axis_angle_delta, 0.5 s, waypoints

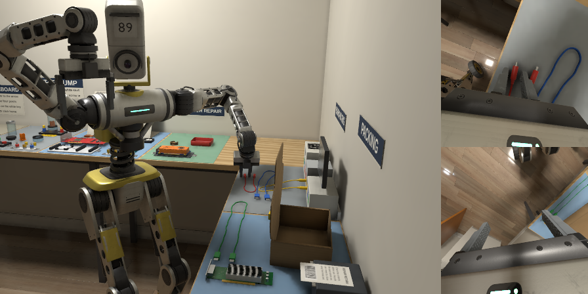R 369 -284 428, 0 0 -100, 0 100 0, 110. L 150 488 17, -34 28 -90, 64 77 0, 26. Base. Camera 1325 -649 596, -74 62 -27, 64 77 1

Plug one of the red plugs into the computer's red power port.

right position: 0.0 0.0 0.0
left position: 0.0 0.0 -0.4; rotation: 1.00 0.07 0.00 0.2; gripper: 0.0
